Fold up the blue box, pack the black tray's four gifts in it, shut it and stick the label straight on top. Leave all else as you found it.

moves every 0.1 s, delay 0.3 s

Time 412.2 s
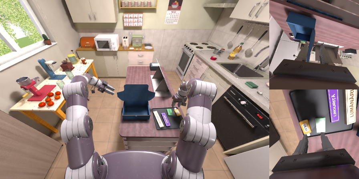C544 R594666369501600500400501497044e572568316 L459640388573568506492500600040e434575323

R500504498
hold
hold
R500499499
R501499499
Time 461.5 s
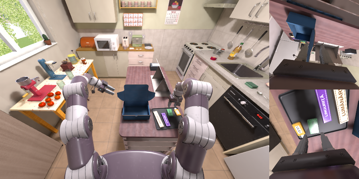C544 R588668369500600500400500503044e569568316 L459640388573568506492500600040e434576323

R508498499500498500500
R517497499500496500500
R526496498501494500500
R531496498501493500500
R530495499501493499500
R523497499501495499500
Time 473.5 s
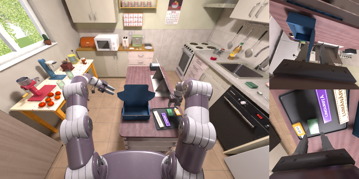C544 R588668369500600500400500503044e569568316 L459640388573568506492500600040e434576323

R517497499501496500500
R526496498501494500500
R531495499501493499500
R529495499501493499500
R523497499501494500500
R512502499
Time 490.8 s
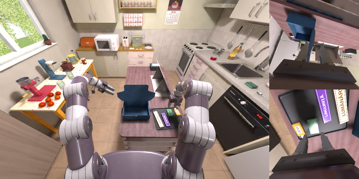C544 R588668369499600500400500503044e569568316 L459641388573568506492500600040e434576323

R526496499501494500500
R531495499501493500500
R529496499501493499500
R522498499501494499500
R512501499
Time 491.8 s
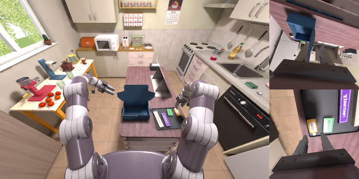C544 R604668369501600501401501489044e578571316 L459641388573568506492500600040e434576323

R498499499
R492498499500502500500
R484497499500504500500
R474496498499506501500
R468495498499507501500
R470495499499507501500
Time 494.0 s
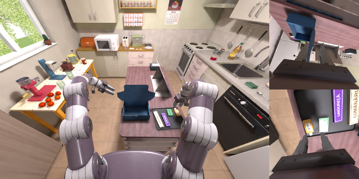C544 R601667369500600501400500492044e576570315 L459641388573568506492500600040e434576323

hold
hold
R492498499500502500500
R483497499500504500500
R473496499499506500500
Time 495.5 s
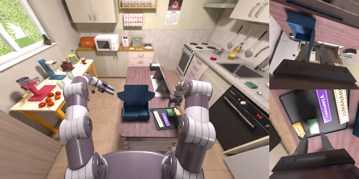C544 R588668369500600500400500503044e569568316 L459641388573568506492500600040e434576323

R517497499501496500500
R525497499501494500500
R530496499501492499500
R528495499501493499500
R522497499501495499500
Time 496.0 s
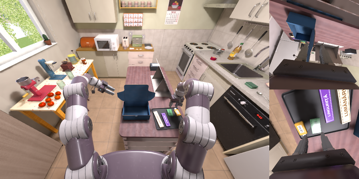C544 R592668369500600500400500500044e572569316 L459641388573568506492500600040e434576323

R512501499
R504505499
R500504499
hold
hold
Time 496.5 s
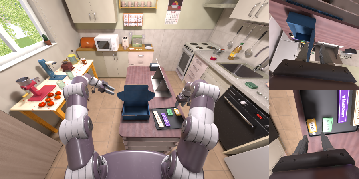C544 R604667369500600501401501489044e577571315 L459641388573568506492500600040e434576323

hold
R492498499500501500500
R483497499499504500500
R473496499499506501500
R468495499499508501500
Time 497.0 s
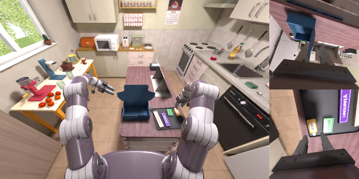C544 R604668369501600501401501490044e578571316 L459641388573568506492500600040e434576323

R471495499499507500500
R478497499500505500500
R488502499500503501500
R496506499
hold
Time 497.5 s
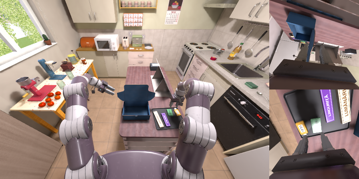C544 R590666369501600500400501501044e571568316 L459641388573568506492500600040e434576323

hold
hold
R500499498
R502499498
R508498499500498500500
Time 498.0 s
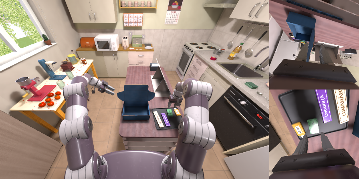C544 R588668369500600500400500503044e569568316 L459641388573568506492500600040e434576323

R517497500501496500500
R526497499501494500500
R531496499501492499500
R529495499501493499500
R523497499501494499500
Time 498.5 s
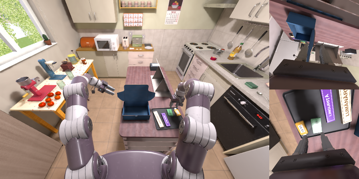C544 R593668369500600500400500499044e571569316 L459641388573568506492500600040e434576323

R513501499
R504505500
R500504499
hold
hold
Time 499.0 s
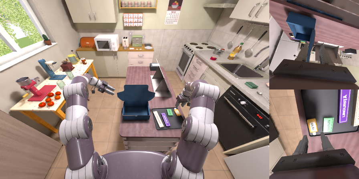C544 R604667369500600502401501489044e578571316 L459641388573568506492500600040e434576323

R491498498500502500500
R482498498499504500500
R473496499499506500500
R468495499499508501500
R470495499499507501500
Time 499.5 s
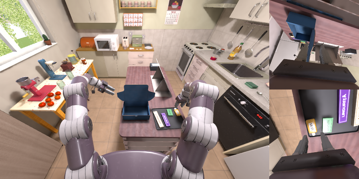C544 R602668369501600501400501491044e577571316 L459641388573568506492500600040e434576323

R477497498500506501500
R488502498
R496505499
R500504499
hold
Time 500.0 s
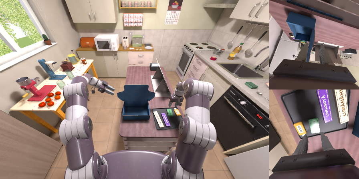C544 R588667369500600500400500503044e570568316 L459641388573568506492500600040e434576323

R500499499500500500500
hold
R501499499
R508498499500498500500
R517497499500496500500
R526496499501494499500
R531496500501492499500
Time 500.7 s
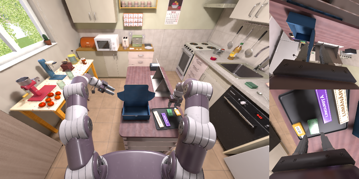C544 R588668369500600500400500503044e570568316 L459641388573568506492500600040e434576323

R529496500501493500500
R523497499501495500500
R512501499501497499500
R503505499
hold
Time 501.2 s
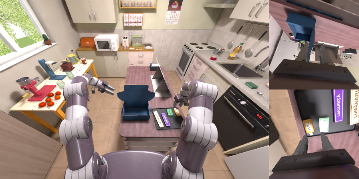C544 R601667369500600501400500492044e576570316 L459641388573568506492500600040e434576323

hold
hold
R492499498499502500500
R483497499499504500500
R474496499500506500500
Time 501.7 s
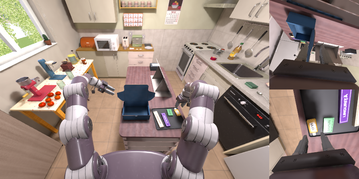C544 R604668369501600502401501489044e578572316 L459641388573568506492500600040e434576323

R469495498500507501500
R470495498499507501500
R477497499499505501500
R488502499499503501500
R496505499
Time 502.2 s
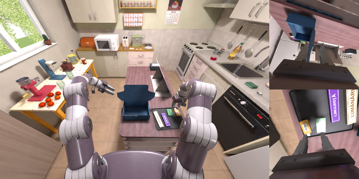C544 R594667369501600501400501497044e572569315 L459641388573568506492500600040e434576323

R500504499500500500500
hold
hold
hold
R508498499501498500500
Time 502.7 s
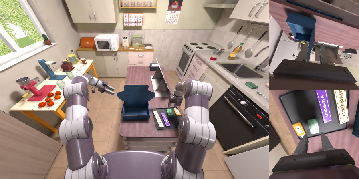C544 R588668369500600499400500502044e569569316 L459641388573568506492500600040e434576323

R517497499501496500500
R526496499501494500500
R531496499501493499500
R529496499501493499500
R523497499501495499500
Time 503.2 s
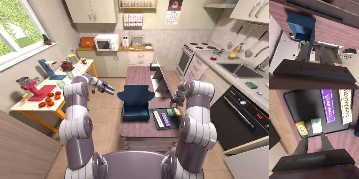C544 R593668369500600500400500498044e571569316 L459641388573568506492500600040e434576323

R512501499500497500500
R504505500
R500504499
hold
hold
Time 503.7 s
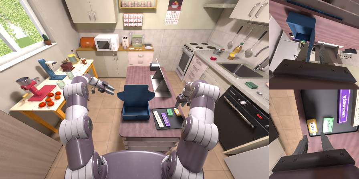C544 R604667369500600501401500489044e578571315 L459641388573568506492500600040e434576323

R492498499500502500500
R483497499500504500500
R473496499499506500500
R468495498499508500500
R470495498499507500500
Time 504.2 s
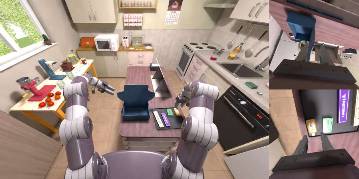C544 R602668369500600501400500491044e577572316 L459641388573568506492500600040e434576323

R477496499500505501500
R487501499500503501500
R496506499
R500505499
hold
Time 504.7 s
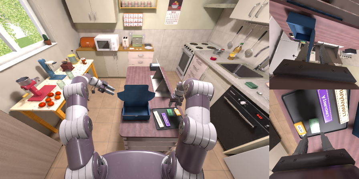C544 R589666369500600500400500502044e570568315 L459641388573568506492500600040e435576323

hold
hold
R508498499500498500500
R517497499501496500500
R526496499501494500500
R531496499501493499500
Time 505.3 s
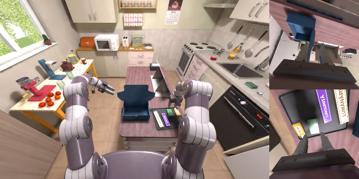C544 R588668369500600500400500503044e569568316 L459641388573568506492500600040e434576323

R529496499501493499500
R522497499501494499500
R512501499
R504505500
R500504499
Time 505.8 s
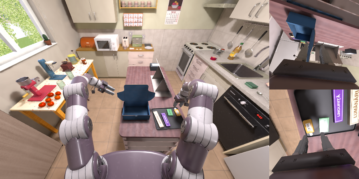C544 R601667369500600501400500492044e576570315 L459641388573568506492500600040e434576323

hold
hold
R492498499500502500500
R483497499499504500500
R473496499499506501500
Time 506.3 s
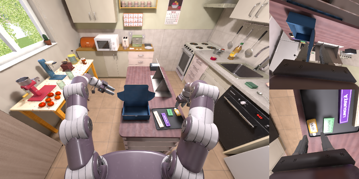C544 R604668368501600501401501489044e578572316 L459641388573568506492500600040e434576323

R468495499499508501500
R471495499499507501500
R477496499500505500500
R487501499500503500500
R496506499
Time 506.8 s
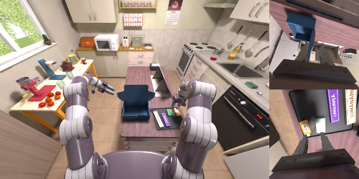C544 R594667369500600500400500498044e572569316 L459641388573568506492500600040e434576323

hold
hold
hold
R500499498
R501499498
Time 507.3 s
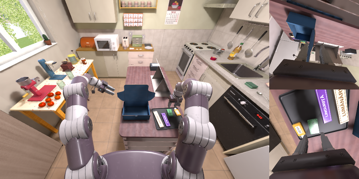C544 R588668369500600500400500503044e569569316 L459641388573568506492500600040e434576323

R508498499500498500500
R517497499501496500500
R526497499501494500500
R531496499501492500500
R529496499501493499500
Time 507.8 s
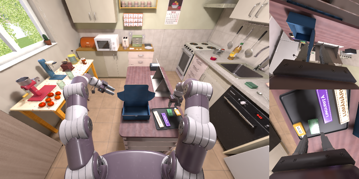C544 R589668369500600500400500502044e570569316 L459641388573568506492500600040e434576323

R523496499501495499500
R513501499
R504505499
R500504499
R499501499
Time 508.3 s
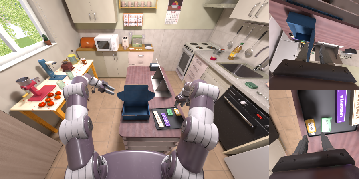C544 R603667368500600501400500490044e577571315 L459641388573568506492500600040e434576323

R499500499500499500500
hold
hold
R492498499500502500500
R482497499500504500500
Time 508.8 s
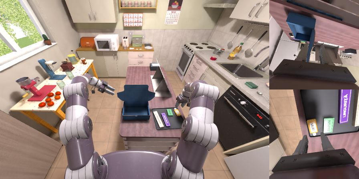C544 R604668368500600501401501489044e578572316 L459641388573568506492500600040e434576323

R473495499499506500500
R468494499499507500500
R470495499499507501500
R477497499500505501500
R487501499500503501500
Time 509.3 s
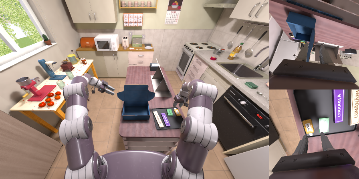C544 R598668369501600501400501494044e574570316 L459641388573568506492500600040e434576323

R496505498
R500505498
hold
hold
hold
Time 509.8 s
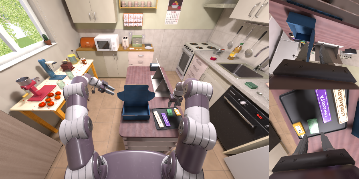C544 R588668369500600500400500502044e569568316 L459641388573568506492500600040e434576323

R508498499500498500500
R517497499500496499500
R526496499501494499500
R531495499501493500500
R529496499501493500500
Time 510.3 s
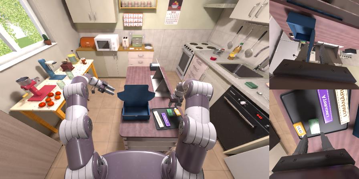C544 R590668369500600500400500500044e570569316 L459641388573568506492500600040e435576323

R522497499501495499500
R512501499501497499500
R504505499
R500504499
hold
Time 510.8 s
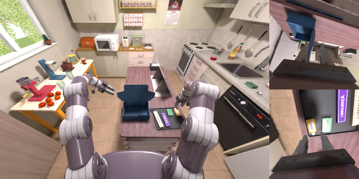C544 R603667368500600501401500490044e577571315 L459641388573568506492500600040e434576323

hold
hold
R492498499500502500500
R483497499499504500500
R473496500499506500500
R468496500499508501500
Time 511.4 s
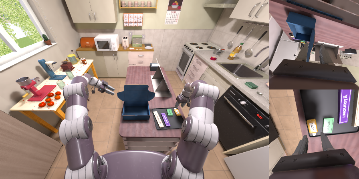C544 R604668368501600501401501489044e578572316 L459641388573568506492500600040e434576323

R471496499499507501500
R478497499500505501500
R488501499500503501500
R496505499
R500505499500500500500
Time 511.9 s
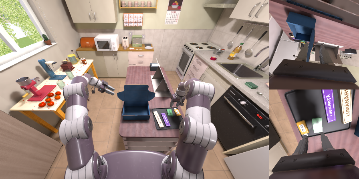C544 R591667369500600500400500500044e571569316 L459641388573568506492500600040e434576323

hold
hold
hold
R508498499500498500500
R517497499500496500500
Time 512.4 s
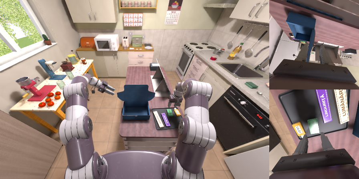C544 R588668369500600500400500503044e569569316 L459641388573568506492500600040e434576323

R526496499501494500500
R531495498501492499500
R529495498501493499500
R522497499501495499500
R512501499501497499500
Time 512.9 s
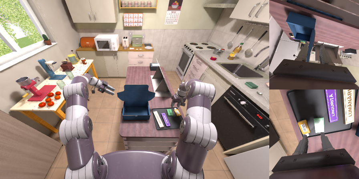C544 R596667369500600500400500496044e573570316 L459641388573568506492500600040e434576323

R504505499
R500504499500500500500
hold
hold
hold
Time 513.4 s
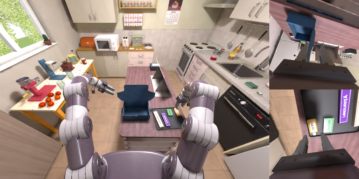C544 R604668369501600501401501489044e578572316 L459641388573568506492500600040e434576323

R492498499500502500500
R482497499500504500500
R473496499499506500500
R468495499499508501500
R470495499499507501500
R477497499499506501500
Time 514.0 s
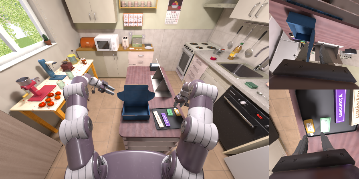C544 R599668369501600501400501493044e576571316 L459641388573568506492500600040e434576323

R488502499
R496506499
R500505499
hold
hold
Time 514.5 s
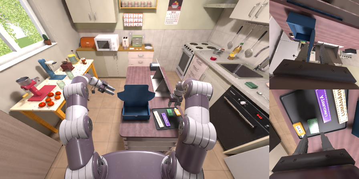C544 R588667369500600499400500503044e569568316 L459641388573568506492500600040e434576323

hold
R508498499501498500500
R517497499501496499500
R526496499501494499500
R531495498501493500500
R530496498501493500500
